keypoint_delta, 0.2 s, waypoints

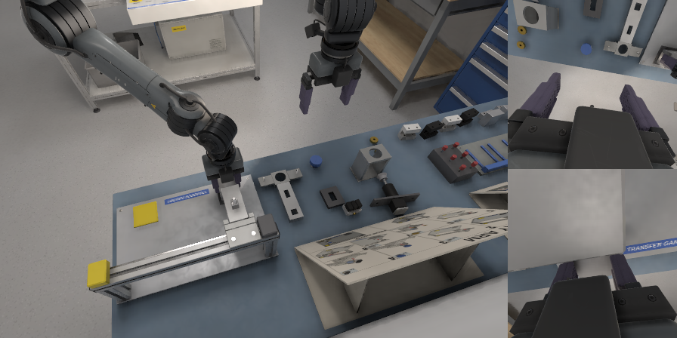R -87 643 401, 0 100 0, -96 0 -28, 49. L 159 434 495, 0 100 0, -96 0 -28, 94. Base. Camera 1500, -1 82 57, 100 2 0

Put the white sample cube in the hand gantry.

R499503500494499495513501502 L500500500 B500500500
